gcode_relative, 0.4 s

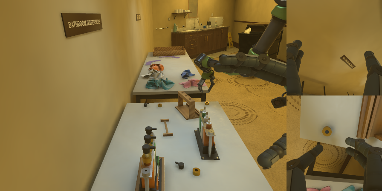R 336 -638 118, 9 -1 -100, 92 37 8, 47, tips 0 -32 145, 12 31 146, -12 32 147. L 512 494 522, 96 28 -8, -25 64 -72, 126, tips 0 75 145, 12 -74 147, -12 -74 147. Base. Camera 626 766 653, 11 -92 -37, -99 -10 -7

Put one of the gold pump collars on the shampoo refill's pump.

T1 G91 G1 X-7.4 Y0.0 Z-47.5 A0.6 B1.7 C-0.3 S46.9
